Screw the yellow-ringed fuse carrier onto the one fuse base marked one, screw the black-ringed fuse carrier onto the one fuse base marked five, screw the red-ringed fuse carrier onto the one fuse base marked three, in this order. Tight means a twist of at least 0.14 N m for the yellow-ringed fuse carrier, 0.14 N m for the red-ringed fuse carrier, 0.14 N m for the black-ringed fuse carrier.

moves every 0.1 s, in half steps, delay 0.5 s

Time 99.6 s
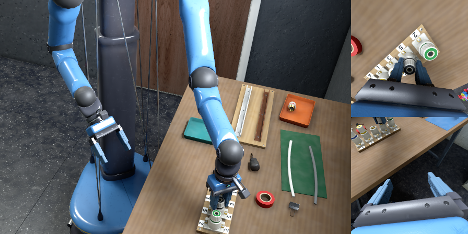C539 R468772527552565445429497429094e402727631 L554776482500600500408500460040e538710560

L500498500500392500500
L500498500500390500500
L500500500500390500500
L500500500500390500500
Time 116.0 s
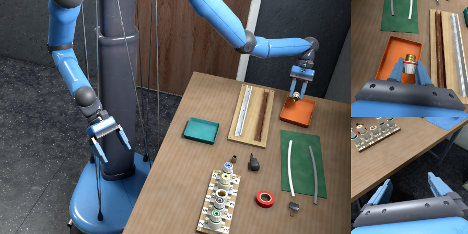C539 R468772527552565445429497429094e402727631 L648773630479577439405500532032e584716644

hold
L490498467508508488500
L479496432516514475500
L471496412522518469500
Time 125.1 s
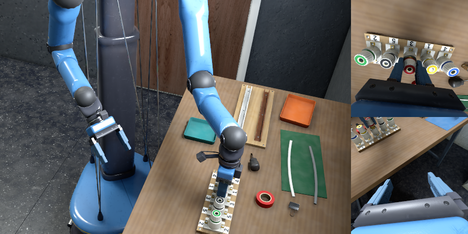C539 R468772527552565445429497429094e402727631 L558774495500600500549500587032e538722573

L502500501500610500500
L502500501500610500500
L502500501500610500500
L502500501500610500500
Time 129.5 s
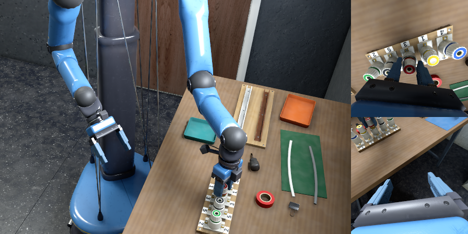C539 R468772527552565445429497429094e402727631 L558775495500600500553500585039e538722572

L500498500500390500500
L500500500500390500500
L500500500500390500500
L500498500500390500500
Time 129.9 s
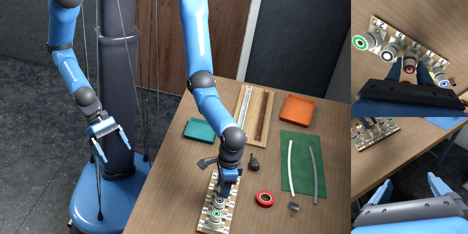C539 R468772527552565445429497429094e402727631 L558775495500600500472500596039e538722572

L500498500500398500500
L499500502500438500500
L499500502500478500500
L500500500
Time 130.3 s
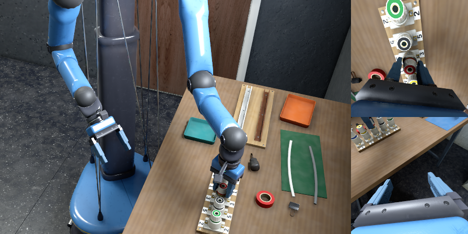C539 R468772527552565445429497429094e402727631 L558775495500600500410500544039e538722572

hold
L500500500500500500460
hold
hold
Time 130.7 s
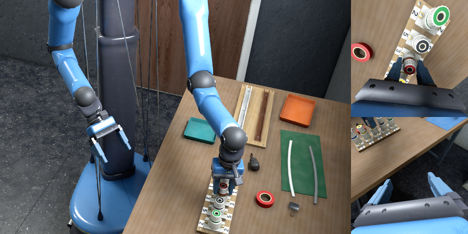C539 R468772527552565445429497429094e402727631 L557775495500600500400500496039e538722573

hold
hold
hold
L502498501500508500500
L502498501500548500500
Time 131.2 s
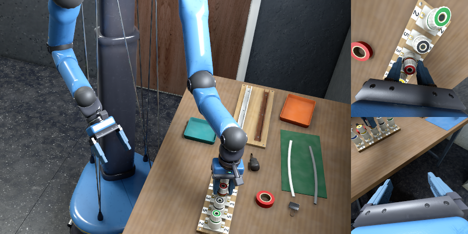C539 R468772527552565445429497429094e402727631 L557775495499600500400499496033e538722572

L500500500498588499500
L500500500498606499500
L500500500500610500500
L502500501500610500500
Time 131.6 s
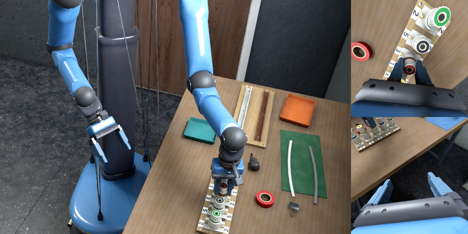C539 R468772527552565445429497429094e402727631 L557775495499600500400499498032e538722572

L502500501498610499500
L502500501498610499500
L500500500500610500500
L500500500500610500500
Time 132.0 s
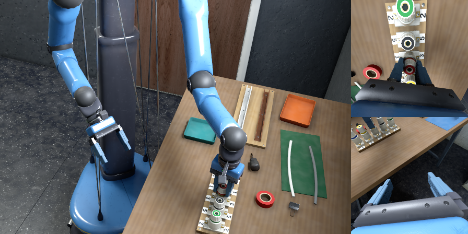C539 R468772527552565445429497429094e402727631 L557775495500600500425500566032e538722572

L500500500498610499500
L500500500500610500500
L500500500500610500500
L502500501500610500500
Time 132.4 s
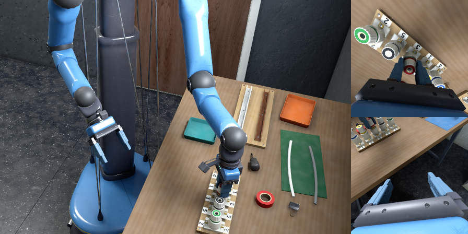C539 R468772527552565445429497429094e402727631 L557775495499600500499500600032e538722573

L502500501500610500500
L500500500499610502500
L500500500499610502500
L500500500500610500500
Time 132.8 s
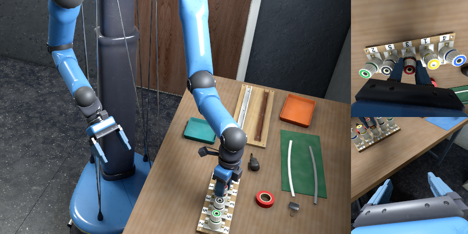C539 R468772527552565445429497429094e402727631 L557775495499600500573500568032e538722572

L500500500500610500500
L500500500499610502500
L502500501499610502500
L502500501500610500500
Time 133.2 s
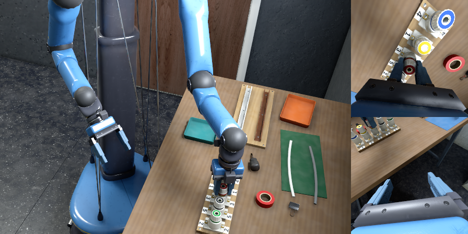C539 R468772527552565445429497429094e402727631 L557775495499600500600501491032e538722572

L502500501498610499500
L500500500498610499500
L500498500500610500500
L500498500500612500500
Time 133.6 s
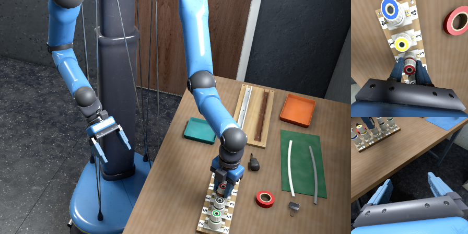C539 R468772527552565445429497429094e402727631 L557775495499600500560501420032e538722572

L500498500498610499500
L502498501498610499500
L502498501500602500500
L502498501500564500500
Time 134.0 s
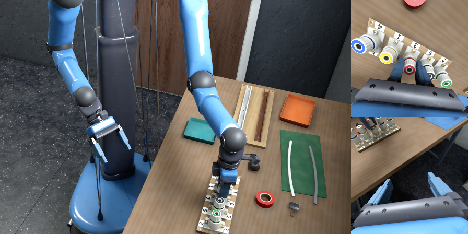C539 R468772527552565445429497429094e402727631 L557775495499600501481501402032e538722572

hold
hold
L500498500500500500500
L500498500500500500510
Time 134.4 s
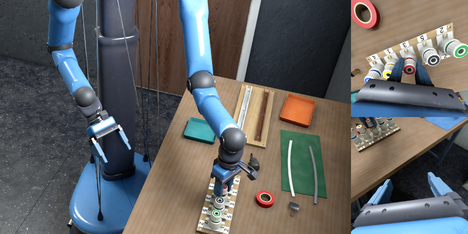C539 R468772527552565445429497429094e402727631 L557775495500600500415500447032e538722572

L500498500499500502507
hold
hold
L499500502500492500500
L499500502501454498500
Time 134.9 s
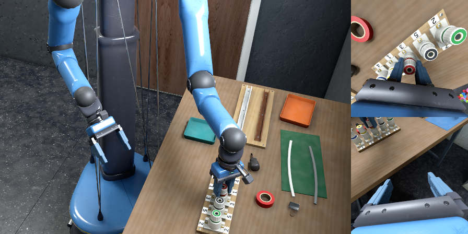C539 R468772527552565445429497429094e402727631 L557775495500600500410500456032e538722572

L500500500501412498500
L500500500500394500500
L500500500500390500500
L500500500500390500500
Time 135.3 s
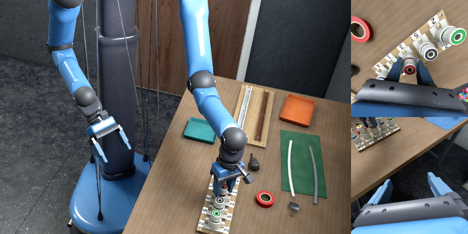C539 R468772527552565445429497429094e402727631 L558775495499600500411499454039e538722573

L500498500500390500500
L500500500500390500500
L500500500502390501500
L499500502502390501500
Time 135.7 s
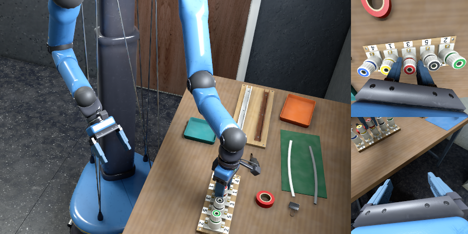C539 R468772527552565445429497429094e402727631 L558775495500600500466500406039e538722573

L500498500500390500500
L500500500500390500500
L500500500500390500500
L499500502500390500500
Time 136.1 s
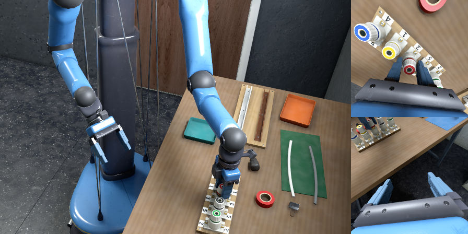C539 R468772527552565445429497429094e402727631 L557775495500600500547501412039e538722572

L500498500500390500500
L500498500500390500500
L500500500500390500500
L500500500502390501500
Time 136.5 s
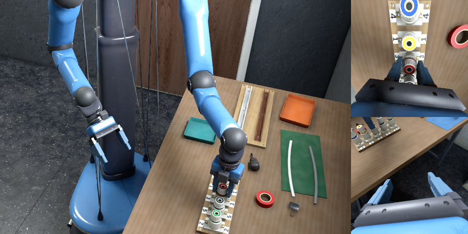C539 R468772527552565445429497429094e402727631 L558775495499600500597501476039e538722572

L500498500502390501500
L500498500500390500500
L500500500500390500500
L500500500500392500500
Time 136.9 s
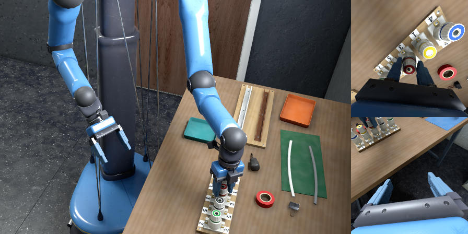C539 R468772527552565445429497429094e402727631 L557775495500600500583500556039e538722573

L500500500500390500500
L499500502500390500500
L499500502500390500500
L500500500500390500500
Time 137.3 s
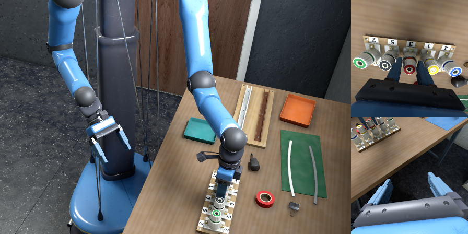C539 R468772527552565445429497429094e402727631 L557775495499600500514500599039e538722573

L500498500500390500500
L500498500500390500500
L500500500500398500500
L500500500500438500500
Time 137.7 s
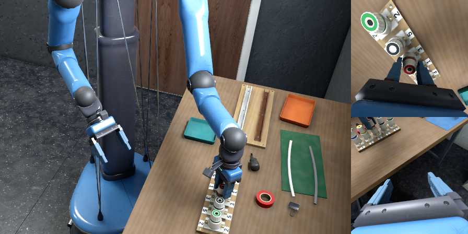C539 R468772527552565445429497429094e402727631 L557775495500600500436500576039e538722573

L500500500500478500500
hold
hold
L500498500500502500460
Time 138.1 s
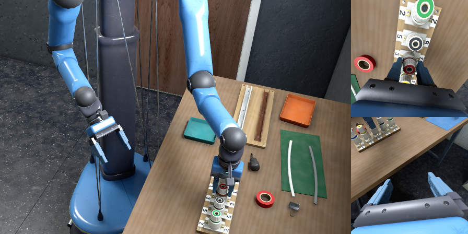C539 R468772527552565445429497429094e402727631 L557775495500600500400500506039e538722573

hold
hold
hold
hold
